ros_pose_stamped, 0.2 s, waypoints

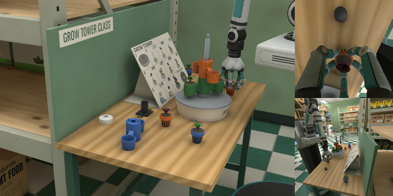R 377 -71 63, 0 0 -100, -83 55 -1, 45, tips 0 -30 146, 29 -9 146, 18 25 146, -18 25 146, -29 -9 146. Base. Camera -341 1500 655, 58 -73 -37, -78 -62 2
pose: {position: {x: 0.3771, y: -0.0705, z: 0.0632}, orientation: {x: -0.474, y: 0.881, z: -0.002, w: 0.001}}
gripper: {position: 0.0448}
thumb: {thumb_x: 0.0000, thumb_y: -0.0296, thumb_z: 0.1461}
index: {index_x: 0.0286, index_y: -0.0095, index_z: 0.1457}
middle: {middle_x: 0.0183, middle_y: 0.0250, middle_z: 0.1460}
ring: {ring_x: -0.0181, ring_y: 0.0248, ring_z: 0.1458}
little: {little_x: -0.0285, little_y: -0.0093, little_z: 0.1455}
base: {forward: 0.0000, left: 0.0000, turn_left: 0.000}

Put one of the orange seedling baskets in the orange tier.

pose: {position: {x: 0.3884, y: -0.0491, z: 0.1023}, orientation: {x: -0.474, y: 0.881, z: -0.002, w: 0.001}}
gripper: {position: 0.0301}
thumb: {thumb_x: 0.0000, thumb_y: -0.0143, thumb_z: 0.1393}
index: {index_x: 0.0074, index_y: -0.0027, index_z: 0.1351}
middle: {middle_x: 0.0046, middle_y: 0.0055, middle_z: 0.1354}
ring: {ring_x: -0.0053, ring_y: 0.0072, ring_z: 0.1359}
little: {little_x: -0.0081, little_y: -0.0026, little_z: 0.1353}
